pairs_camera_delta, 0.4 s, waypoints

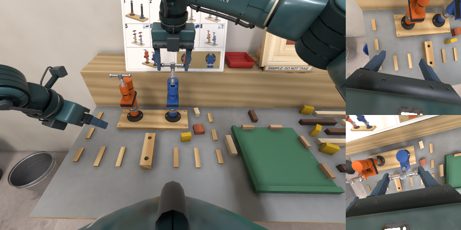R 0 -159 466, -1 56 83, 100 1 1, 77. L -253 17 441, 17 30 94, 94 24 -25, 91. Base. Head 0 44. Camera 501, 0 -72 -69

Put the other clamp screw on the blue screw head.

R: position x=+0 y=+12 z=+11 rotation rx=+0.2 ry=+0.1 rz=+0.0 grip=-8 | L: position x=+0 y=+0 z=+0 | base forward=+0 left=+0 turn_left=+0.0
